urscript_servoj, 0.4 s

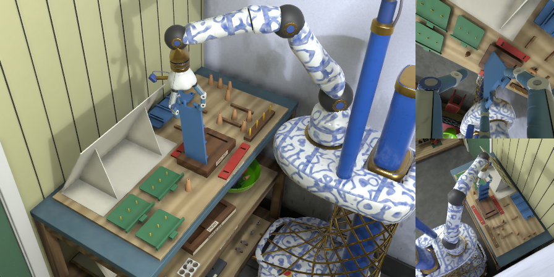R joints -36 28 1 75 3 80 127, 450 310 290, -8 0 -100, -2 -100 0, 77, tips 0 -44 146, 41 24 147, -41 24 147. Torso joints 581. Base. Camera -297 1341 1290, 40 -63 -67, -84 -54 0
servoj([-0.6370, 0.4936, 0.0112, 1.3127, 0.0495, 1.4009, 2.2237])
rq_move(117)
set_thumb([0.000, -0.044, 0.146])
set_index([0.041, 0.024, 0.147])
set_middle([-0.041, 0.024, 0.147])
set_torso([0.581])
set_base([0.000, 0.000, 0.0000])

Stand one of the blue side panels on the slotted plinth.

servoj([-0.6719, 0.4361, 0.0061, 1.4245, 0.0181, 1.3066, 2.2596])
rq_move(143)
set_index([-0.004, 0.017, 0.132])
set_middle([0.004, 0.016, 0.132])
